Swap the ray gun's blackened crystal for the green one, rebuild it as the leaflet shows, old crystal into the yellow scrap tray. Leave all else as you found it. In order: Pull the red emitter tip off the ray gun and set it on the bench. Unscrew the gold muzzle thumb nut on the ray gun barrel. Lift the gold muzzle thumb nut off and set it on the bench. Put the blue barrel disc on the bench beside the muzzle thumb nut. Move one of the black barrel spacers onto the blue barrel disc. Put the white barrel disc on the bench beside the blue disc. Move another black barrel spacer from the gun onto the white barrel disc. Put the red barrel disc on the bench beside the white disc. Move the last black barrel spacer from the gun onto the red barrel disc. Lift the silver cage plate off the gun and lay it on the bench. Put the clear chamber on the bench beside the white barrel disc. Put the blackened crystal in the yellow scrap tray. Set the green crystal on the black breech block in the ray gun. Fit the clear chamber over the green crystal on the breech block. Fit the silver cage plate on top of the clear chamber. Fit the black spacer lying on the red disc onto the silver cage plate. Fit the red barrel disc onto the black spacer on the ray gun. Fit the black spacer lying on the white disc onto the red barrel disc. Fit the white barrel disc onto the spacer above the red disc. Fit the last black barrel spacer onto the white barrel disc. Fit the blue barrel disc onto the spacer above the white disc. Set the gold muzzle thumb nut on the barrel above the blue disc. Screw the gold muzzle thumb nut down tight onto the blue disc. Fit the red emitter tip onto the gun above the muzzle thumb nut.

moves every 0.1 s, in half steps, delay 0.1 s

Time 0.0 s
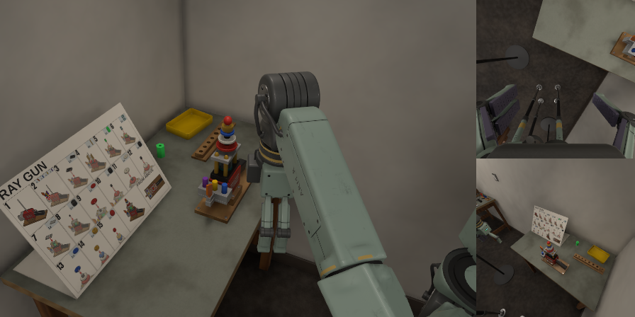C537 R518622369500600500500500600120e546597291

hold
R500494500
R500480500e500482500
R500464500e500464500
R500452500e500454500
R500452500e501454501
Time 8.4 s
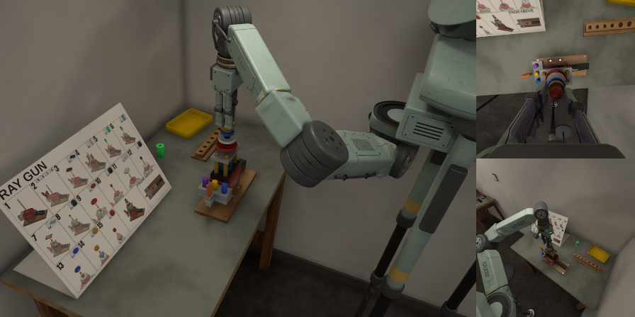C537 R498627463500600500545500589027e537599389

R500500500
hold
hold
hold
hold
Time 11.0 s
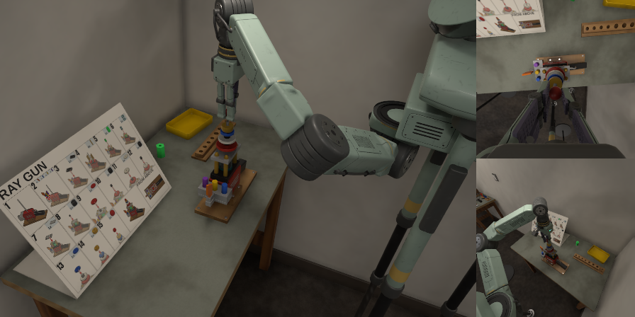C537 R499620464500600500545500589021e537596391

R562494538500494500500
R579506549500490500500
R583518552500488500500e509474509
R581540551500482498500e509478507
R575562547502478498500e501494506
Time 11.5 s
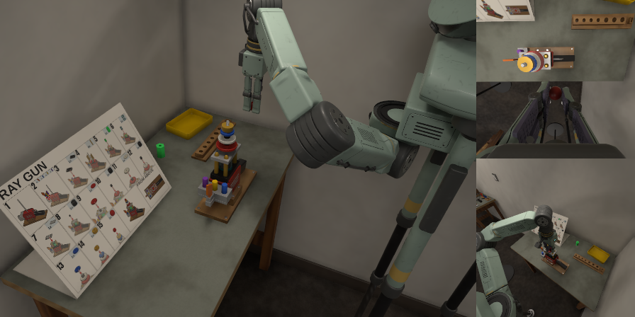C537 R519624476499600499535501594021e539590393

R562576540502478498500e476526506
R551584533502482500500e471534507
R530594519502488500500e478534500
R513604507e485538491
R502612500e485544489
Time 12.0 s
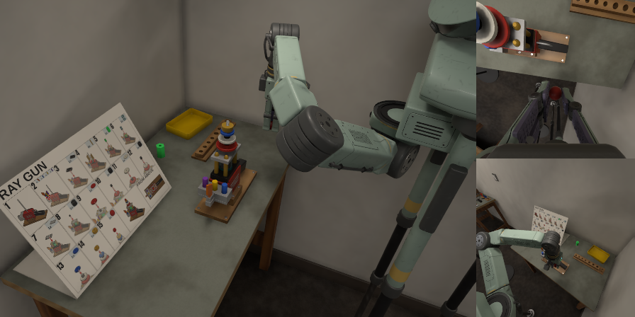C537 R530648483500600500522500598021e534597394

R498608500e483544494
R500608500e484542496
R500608500e484540499
R500608500
R502606500500500500500
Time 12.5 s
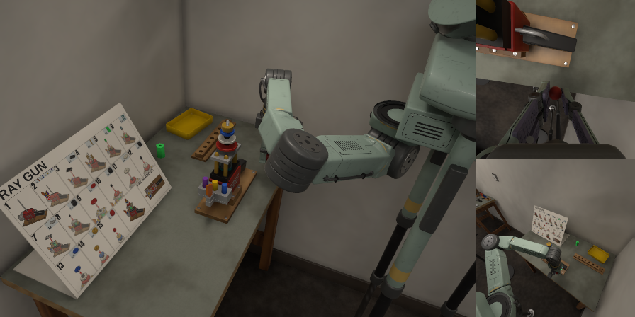C537 R530678483500600500522500597021e529609393

R502588500
R500568500
R500538500
R500516500
hold
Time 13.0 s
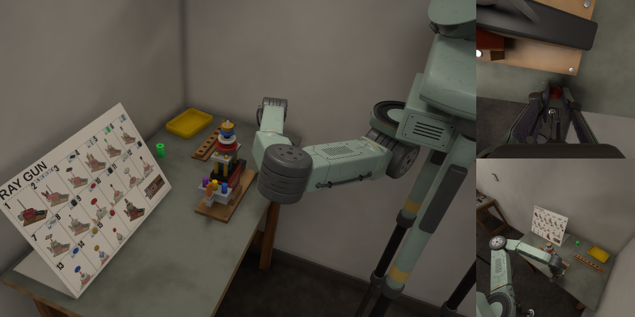C537 R530693483500600500522500598021e526616395

hold
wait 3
R500504500
R500510500
R500512500
R500510500
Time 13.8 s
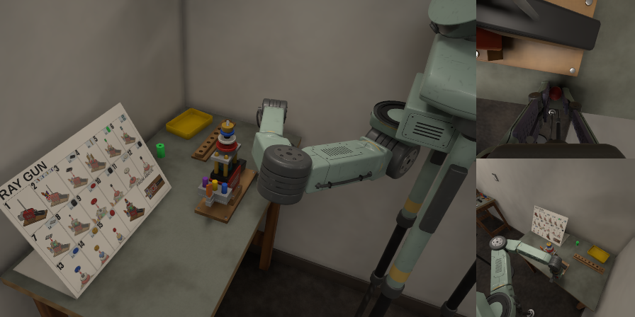C537 R530694483500600500522500598021e526617395

R500500500
hold
hold
hold
hold
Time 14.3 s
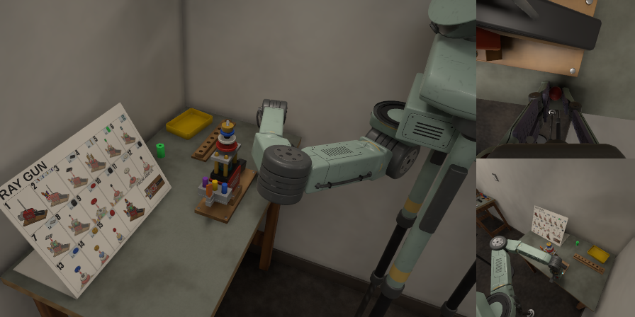C537 R530695483500600500522500598021e526617395

hold
R500500500500500500513
hold
hold
hold
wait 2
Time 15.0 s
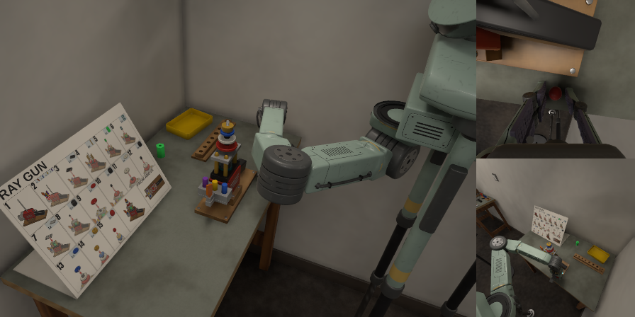C537 R530695483500600500522500598034e526617395

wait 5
R500500498
hold
hold
hold
R500484500
R500464500
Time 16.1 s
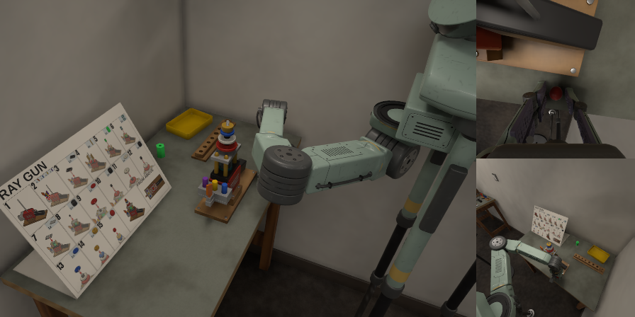C537 R530694483500600500522500598034e526617394

R500434500500502500500
R500410502
R500398500500502500500
R498394500
R500394500500502500500
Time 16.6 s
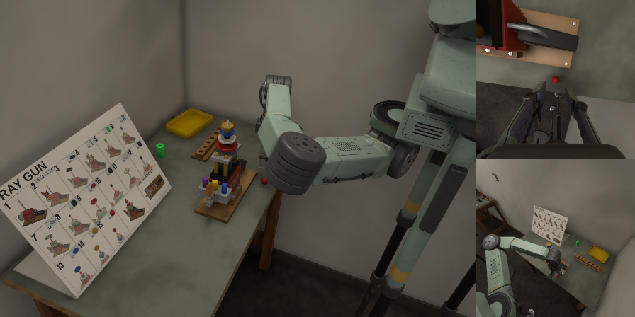C537 R530673483500600500523500597034e530608393

R500390500
R500394500500502498500
R498394500500504498503
R492402497498510498500
R485412493498516500503e507474509
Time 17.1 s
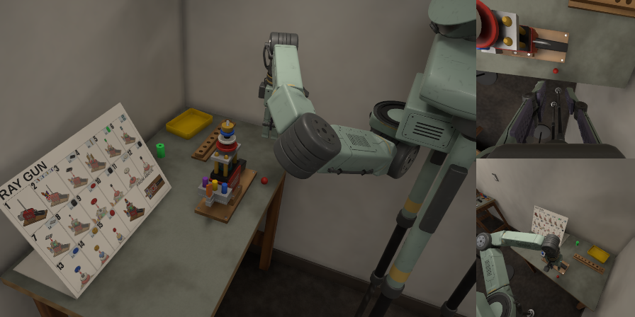C537 R529642483500600500528500596037e535597394

R477432486500524500500e502492504
R470448481500532500500e496508500
R466462479500538498500e490518501
R466466481500538500503
R466466479500538500500
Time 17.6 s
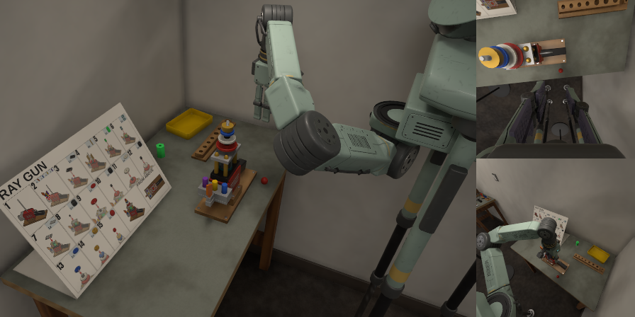C537 R522628478500600501554499584041e534598394

R464468477498536500500e498502500
R458474476498532500500e502498498
R447478469500530500500e507496493
R434488460500524500500e505506489
R423498451500516502503e501516488
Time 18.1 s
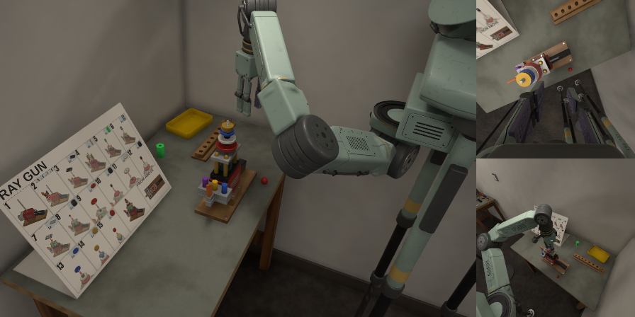C537 R509621470501600500576499565041e534599393

R434514458498512502500e505512486
R455528472498508502500e513500485
R475542486e510508483
R489548493500500500494e505516486
R498538498
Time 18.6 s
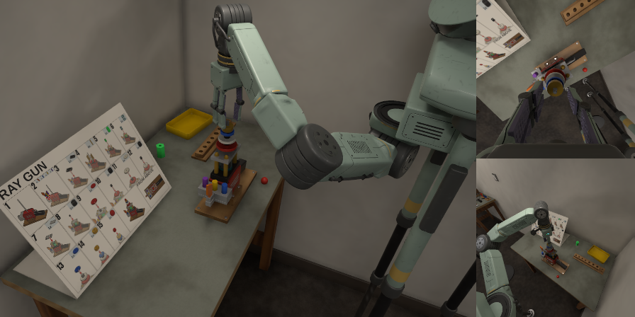C537 R498629463500600500580500560042e535603389

R502520500
hold
R500502500
R500500500500500500480
hold
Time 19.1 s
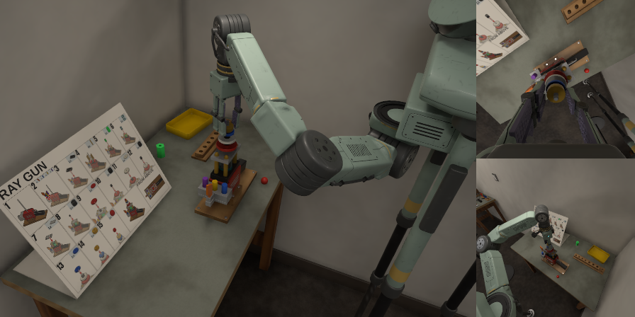C537 R498632463500600500580500560034e535604388

R500500500
hold
hold
hold
hold
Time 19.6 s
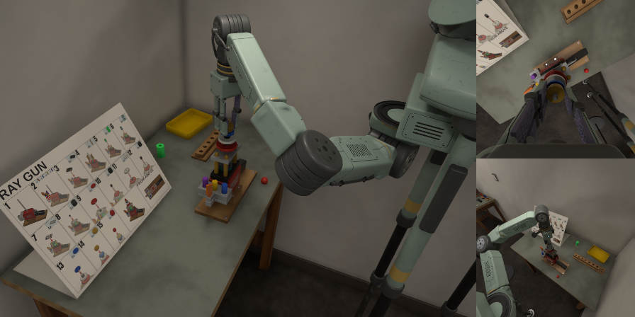C537 R498632463501600500580500560030e535604388

hold
R498500500500454502500
R498500500500408502500
R498500500498388502500e530450497
R498500498498386500500
R498500498498384500500e524462502
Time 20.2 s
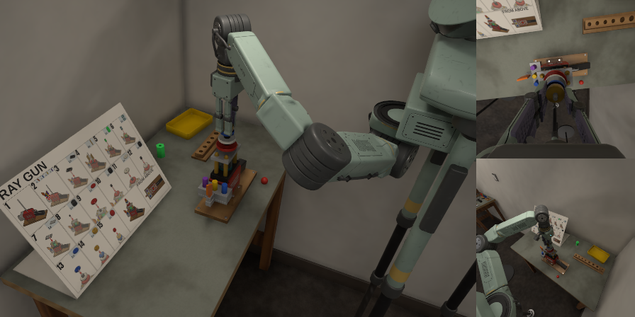C537 R498632464500600501529499596030e540596388

R498500498498384500500e510484501
R498500498498386500500e502496500
R498500496498384500500e500500500
R498500496498386500500e504492502
R500500496498386500500e500496502
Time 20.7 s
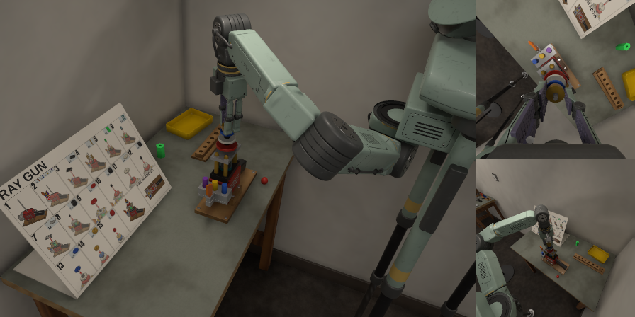C537 R498632464500600501432499573030e542593388

R500500496498386500500e496504500
R500500496498386498500e500498502
R500500496498386498500e500498502
R502500496498386498500e502494502
R502500496498384498500e500496502
